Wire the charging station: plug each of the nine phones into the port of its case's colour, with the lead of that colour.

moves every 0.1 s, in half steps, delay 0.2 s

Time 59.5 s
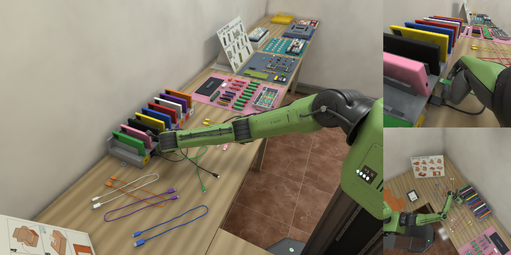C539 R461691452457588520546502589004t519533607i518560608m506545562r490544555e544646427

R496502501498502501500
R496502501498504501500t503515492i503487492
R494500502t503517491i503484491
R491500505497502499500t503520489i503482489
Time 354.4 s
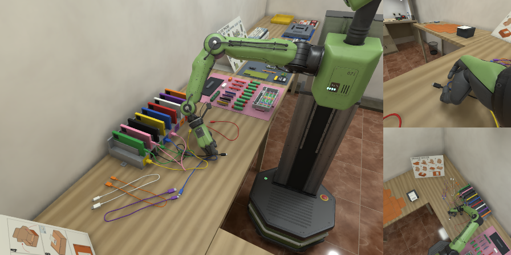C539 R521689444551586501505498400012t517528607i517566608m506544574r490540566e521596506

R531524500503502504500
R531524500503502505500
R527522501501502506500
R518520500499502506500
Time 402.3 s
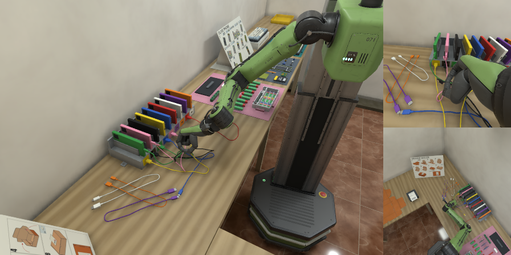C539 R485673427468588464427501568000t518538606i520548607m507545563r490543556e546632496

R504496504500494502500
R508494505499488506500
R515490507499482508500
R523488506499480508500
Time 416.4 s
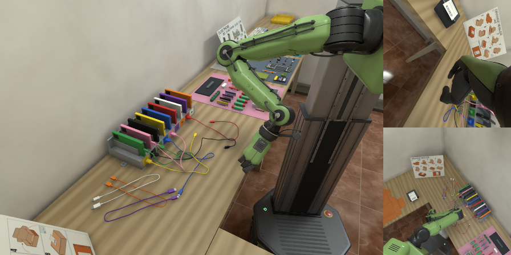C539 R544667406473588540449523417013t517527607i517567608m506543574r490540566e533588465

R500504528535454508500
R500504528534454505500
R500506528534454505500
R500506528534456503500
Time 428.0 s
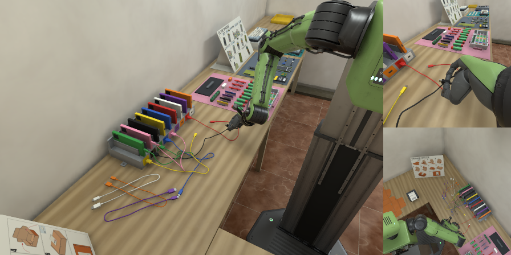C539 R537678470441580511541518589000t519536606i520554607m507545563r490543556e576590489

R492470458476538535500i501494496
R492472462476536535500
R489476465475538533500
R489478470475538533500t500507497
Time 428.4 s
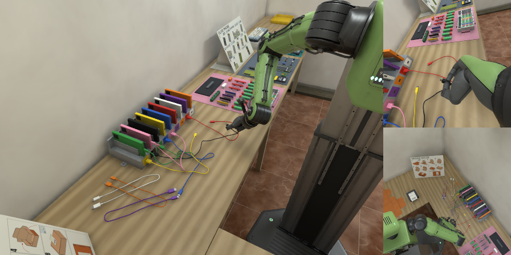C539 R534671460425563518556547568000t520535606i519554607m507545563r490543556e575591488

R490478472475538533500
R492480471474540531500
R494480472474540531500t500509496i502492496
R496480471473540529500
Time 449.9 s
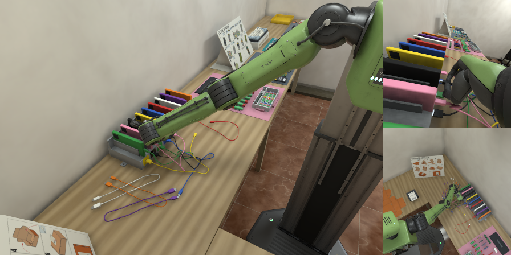C539 R462675452478592534563487576000t516536607i519554609m507546562r490543555e522605425

R496500502t502512494i502489493m500500501r500500501
Rt503513492i503487491
Rt503515491i503485490
Rt503517490i503484488
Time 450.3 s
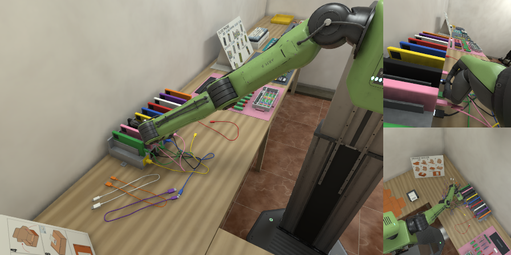C539 R461675452478592533564488576000t516536607i520554609m507546562r490543555e521604424

Rt504519489i504482487
Rt505520487i505481485
hold
R498500501
hold
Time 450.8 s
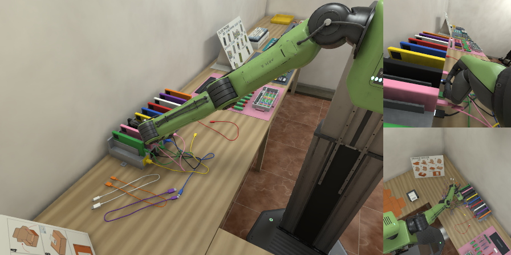C539 R461675453478592533564488576000t516536607i519554609m507546563r490543556e521604424

R498500501501502502500
R496500502499504503500
R493500503498506505500
R491498504498506505500
R492498506
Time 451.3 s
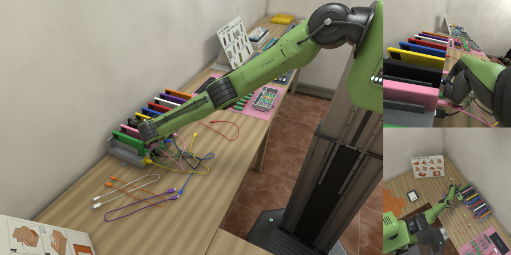C539 R461675452477592533566489575000t516536607i519554609m507546563r490543556e521604423

R492498506499502503500
hold
hold
R495498504
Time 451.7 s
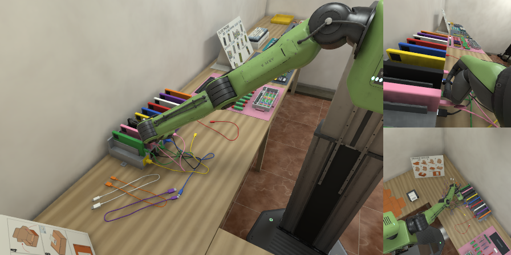C539 R460675453476591533567491574000t516536607i519554609m507546563r490543556e520603423

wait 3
R492498506499502503500
R490498507497502503500
hold
R493498505499502503500
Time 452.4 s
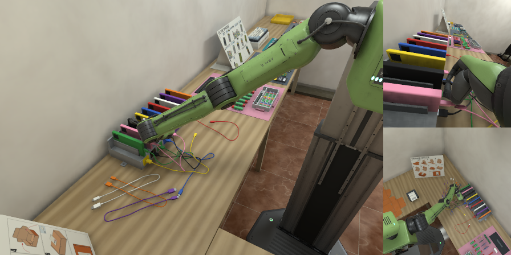C539 R460675453475591533568492573000t515536606i519554609m507546563r490543556e519602422

R493498505
hold
hold
hold
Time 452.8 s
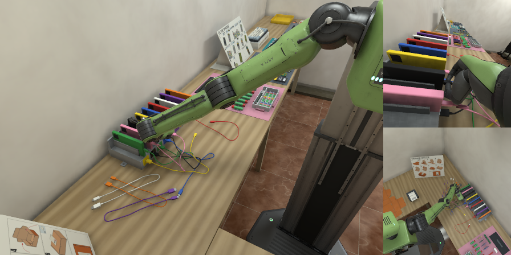C539 R459675453475591533568493573000t515537606i519554609m507546563r490543556e519602422

hold
hold
hold
hold
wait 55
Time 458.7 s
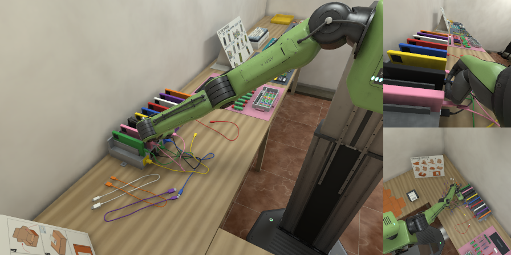C539 R459675453475591533568493573000t515537606i519554609m507546563r490543556e519602422

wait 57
R498498501500500500500t505517489i504483487m500499501
R502498499t504508496i502493493m500499504r500498504
R502498499502502499500t503497500i500506497m500499508r500499505
R504498498t503493500i499510498m500498508r500497507
R503496497t502491501i498511500m499499507r500498508
R505490496501500497500i498507501r500499505
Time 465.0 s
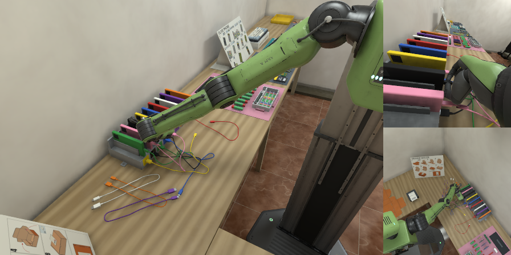C539 R459675453475591534569492572000t517536606i519557607m507544569r490542560e520603423

R510484489505500496500i500502500
R515474485509500496500i500499500
R526456489515500495500t499499500
R536444497523496497500t499501500
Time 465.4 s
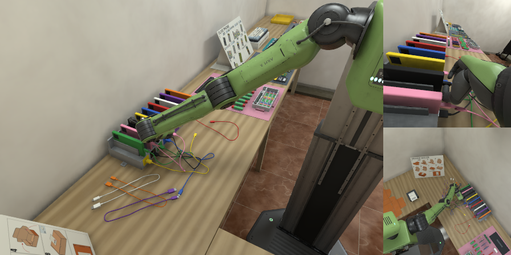C539 R461672451477590537569488572011t518528607i518565607m506543574r490540566e521604425

R538454507523480503500
R540476517518464507500
R549492527518454505500
R559498531514450503500
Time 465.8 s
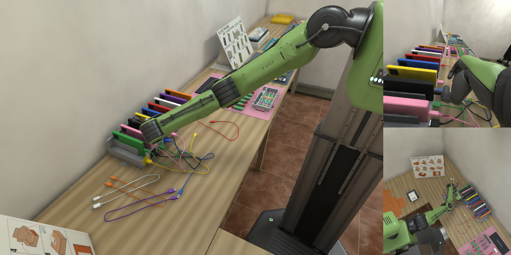C539 R468663452470583546559478578010t517529607i518565608m506543574r490540566e530610439

R558504527510448498500
R548510525505448496500
R537518519498448495500
R529524516494448492500
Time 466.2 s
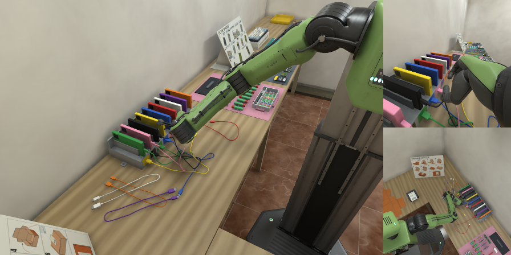C539 R477663457456580540532472590010t517529607i518565608m506543574r490540566e543607462

R525530513491448489500
R527536512489450485500
R530544513486452482500
R531550515484454479500
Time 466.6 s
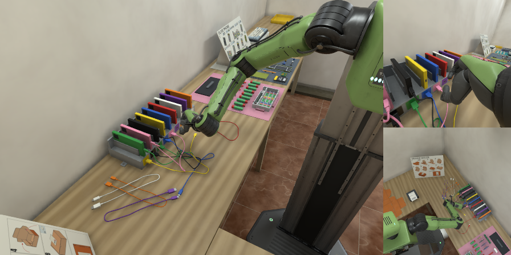C539 R484670460450585516490476597010t517529607i518565608m506543574r490540566e548595476

R531554515480462480500
R530554513477472482500
R524548511478480485500
R518536507484486487500
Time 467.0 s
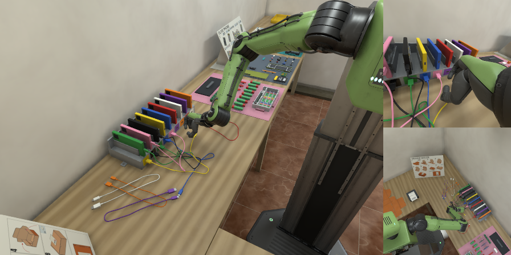C539 R489679462459591494464490593010t517529607i518565608m506543574r490540566e549586483

R511520504491492493500
hold
R502502499
hold
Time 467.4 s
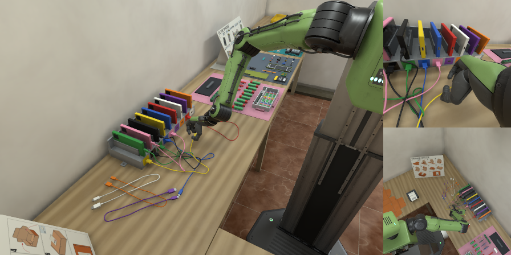C539 R493685463467592482455502589010t517529607i518565608m506543574r490540566e551584484

hold
hold
R497514497496500500500
R494528496490500498500
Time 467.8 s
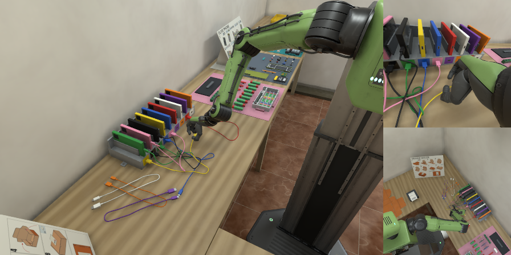C539 R493685463467592482455502589010t517529607i518565608m506543574r490540566e551584484

R493534494488502498500
R495534493488504498500
R498530495489504500500
R499526498491504500500
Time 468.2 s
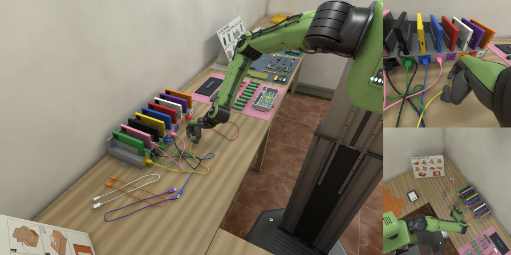C539 R492692462467591475456509590010t517529607i518565608m506543574r490540566e555591482

R500520500492504501500
R500514500494504501500
R500510500496504502500
R500508500498504501500
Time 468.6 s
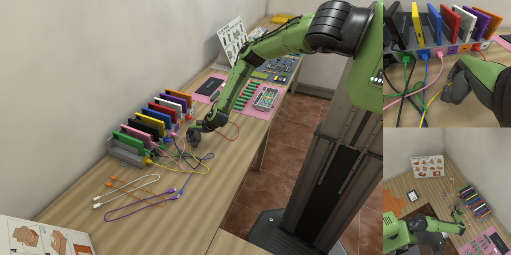C539 R492696462466590471459514590010t517529607i518565608m506543574r490540566e557595481

hold
hold
R512504497499500498500i499500502
R524504494500500496500i499501502
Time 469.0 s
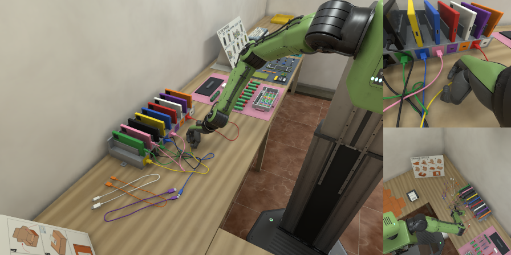C539 R491697462465589471460514591009t517529607i518564606m506543574r490540566e557596480

R535504491499500494500
R544504490501500493500
R550504489500500491500i499502503
R553504488500500491500
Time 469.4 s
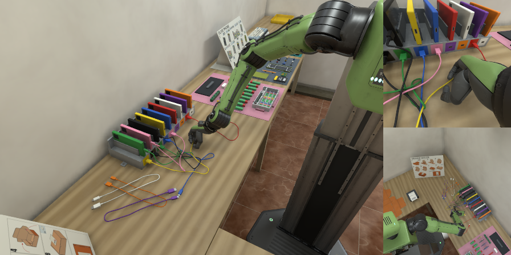C539 R496697460468590471460515591009t517529607i518564607m506543574r490540566e559595482

R553504488499500492500
R553506486499498492500
R553506486498498490500
R553506488498498490500i499502502
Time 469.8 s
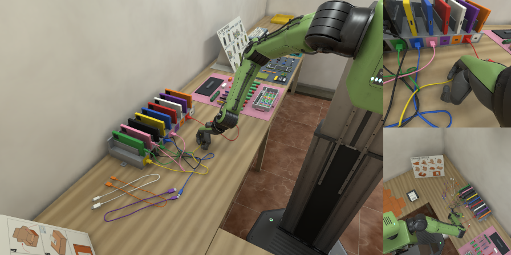C539 R506696458473592472461516591009t517529607i518564608m506543574r490540566e562594484

R554506489498498490500
R555506491498500490500
R556506493500502489500
R555506496500502491500i498503502
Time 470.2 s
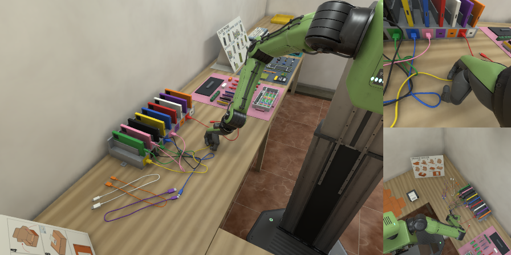C539 R516696455479593471460519590009t517529607i518564608m506543574r490540566e567593486

R556506499500502491500
R557506501500502489500
R554506505500502491500
R550506509502500490500
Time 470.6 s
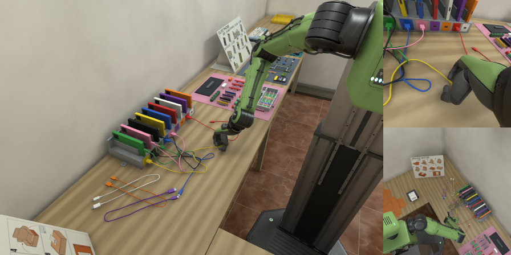C539 R527696455484595472463520591009t517529607i518564608m506543574r490540566e572592487

R544506511502500490500
R536506508501500493500
R524506505500500496500
R512506503
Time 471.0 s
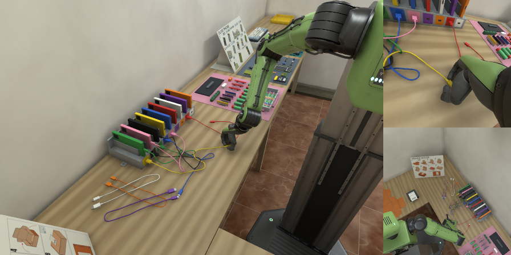C539 R535696456489596474464520591009t517529607i518564608m506543574r490540566e576592488

hold
hold
Ri498503502
hold
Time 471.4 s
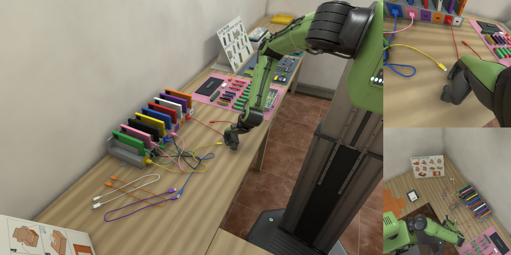C539 R537696456490596475463520591009t517529607i518564608m506543574r490540566e576592488

hold
hold
hold
R503492503505500498500t500498500i498506502
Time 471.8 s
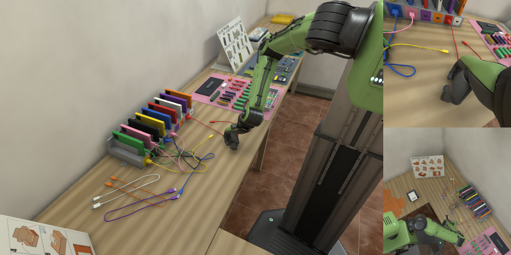C539 R537696456490596475463520591009t517529607i518564608m506543574r490540566e576592488

R501474502513498499500i498506501
R482456495516492502500i499502499
R462446484519482503500i500498498
R438450462512468503500
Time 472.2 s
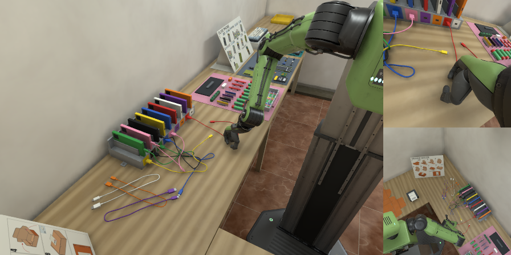C539 R537693457491598480463515592014t517528607i517570609m506543574r490540566e574590489

R422458442503456503500i500498499
R414462433502450504500
R414462433502448504500i500499500
R415462435502448505500
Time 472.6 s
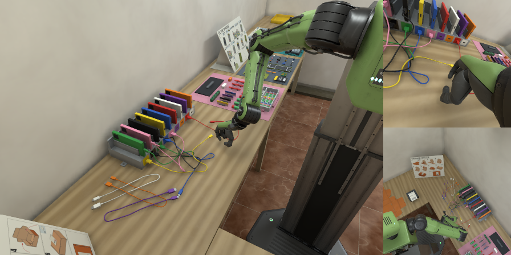C539 R524683448493599485441508580013t517527607i517568608m506543574r490540566e560586487

R418464438502450505500
R427468442502456505500
R436472449502462505500
R447476460502470505500
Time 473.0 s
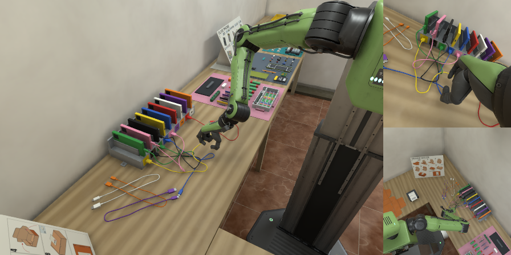C539 R507676435494599485416503554013t517527607i517567608m506543574r490540566e545580483

R460480469502478505500
R478490484501488502500
R491496493
hold
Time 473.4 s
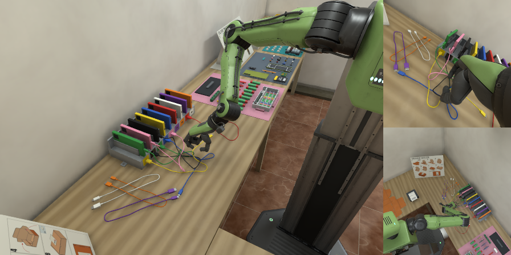C539 R498672428494599486407499536013t517527607i517567608m506543574r490540566e539576480

R499498498500500500500
hold
B500500492
B500500478
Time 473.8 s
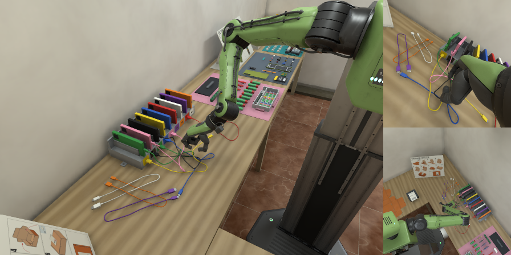C539 R497671427494599485406499535013t517527607i517567608m506543574r490540566e538576480

R501500502 B500500460
R502500504 B500500445
R502500504 B500500434
B500500428
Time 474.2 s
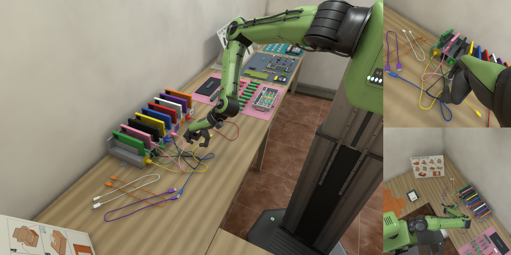C539 R500672440492599486410499544013t517527607i517567608m506543574r490540566e546576488

B500500427
B500500429
B500500436
B500500447
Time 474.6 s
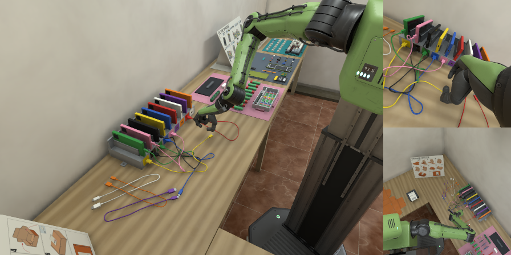C539 R511672467490599488421499562013t517527607i517567608m506543574r490540566e566576504

B500500462
B500500478
hold
R498500496
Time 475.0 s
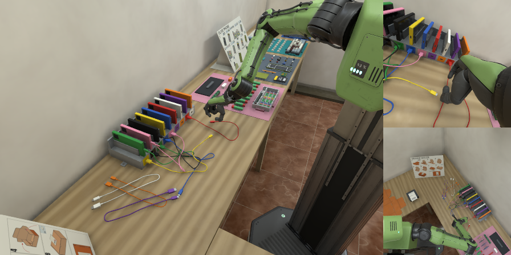C539 R520672481488599489429499571013t517527607i517567608m506543574r490540566e579576511

hold
hold
hold
hold
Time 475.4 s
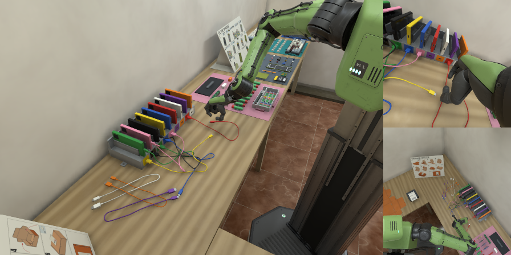C539 R520672480488599489429499571013t517527607i517567608m506543574r490540566e579576511

R500508500e500508500
R500524500e500524500
R500540500e506544500
R500552500e515560498
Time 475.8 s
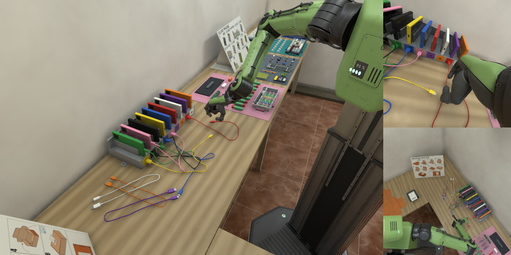C539 R520675480488599489429499571013t517527607i517567608m506543574r490540566e580578511

R500552500e514560496
R501546499e504550498
R501540499e496540502
R500534500e483524504
